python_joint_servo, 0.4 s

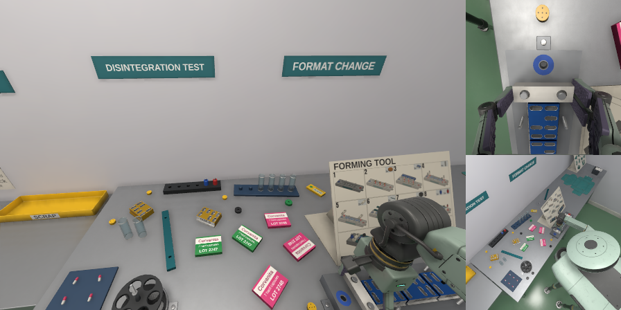R joints 106 100 -80 126 -76 92 -84, 510 -249 47, 0 0 -100, 96 27 0, 87. Torso joints 604. Base. Camera 245 15 540, 86 14 -49, 16 -99 0
arm.servo_j([1.846, 1.751, -1.397, 2.205, -1.326, 1.604, -1.464])
arm.gripper.move(0.087)
torso.move(0.604)
base.move(0.000, 0.000, 0.000)

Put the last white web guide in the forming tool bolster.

arm.servo_j([1.848, 1.746, -1.402, 2.208, -1.333, 1.599, -1.465])
arm.gripper.move(0.083)
